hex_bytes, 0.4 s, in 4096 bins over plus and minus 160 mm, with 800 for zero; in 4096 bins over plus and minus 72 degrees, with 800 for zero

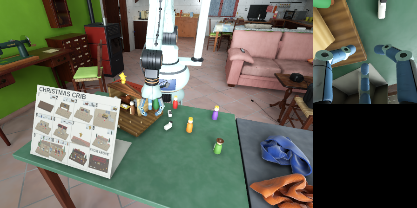R -26 437 623, -4 100 3, 13 4 -99, 43, tips 0 -29 147, 25 15 147, -26 15 146. Base. Camera 559, 0 54 84, 100 0 0

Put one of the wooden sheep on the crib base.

BF585A9B17FA7974D9B20800800800800800800800800800800800800
